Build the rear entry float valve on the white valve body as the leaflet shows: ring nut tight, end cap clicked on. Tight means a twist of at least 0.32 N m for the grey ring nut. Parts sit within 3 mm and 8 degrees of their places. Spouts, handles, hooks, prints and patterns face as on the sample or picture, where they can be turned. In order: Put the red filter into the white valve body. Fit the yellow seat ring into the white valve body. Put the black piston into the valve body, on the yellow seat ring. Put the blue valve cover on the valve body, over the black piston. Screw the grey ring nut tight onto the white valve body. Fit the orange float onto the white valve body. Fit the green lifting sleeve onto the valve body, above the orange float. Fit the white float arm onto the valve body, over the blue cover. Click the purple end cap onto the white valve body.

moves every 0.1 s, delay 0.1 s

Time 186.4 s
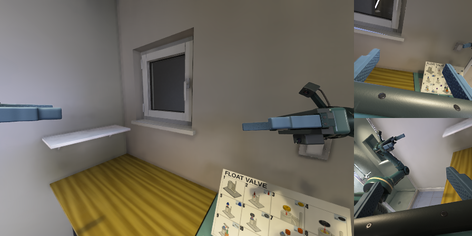C509 R549515319401507510512528595110e614571269 L440506316564507577577500436110e387575284 E517509

hold
hold
hold
hold
E492506
E469524
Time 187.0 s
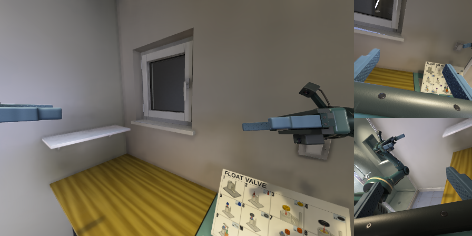C509 R549515319401507510511528595110e613571270 L440506316563507577577500436110e387575284 E517509

E437549
E405574
E383591
E376596
E385588
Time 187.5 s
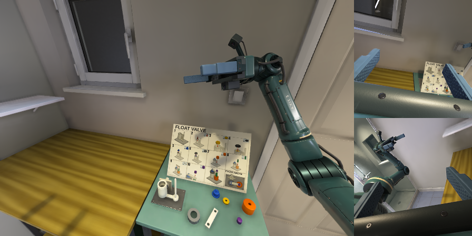C528 R507507330406507468471528592110e586564311 L409498282525507596597500474110e374567230 E492528

E410569
E445542
hold
hold
hold
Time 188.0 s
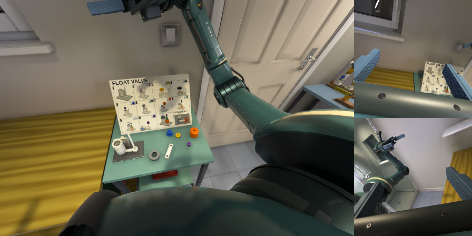C545 R468500325425507434438528573110e548557338 L395492243487507599599500513110e382560182 E470545

hold
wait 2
R503507505500503498500
R507515510501506497500
R512521515501509495500
R515525519501512493500
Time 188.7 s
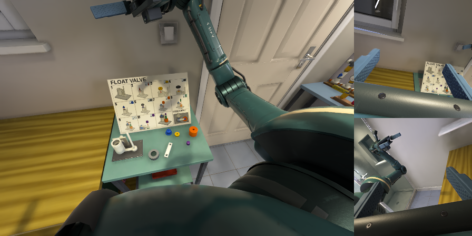C545 R469504327422509438442529576110e551559338 L395492243487507599599500513110e383560182 E470545

R517528520502514493500
R519529520502514493500
R521530521502513492500
R522530521502513492460
R523530521501513493460
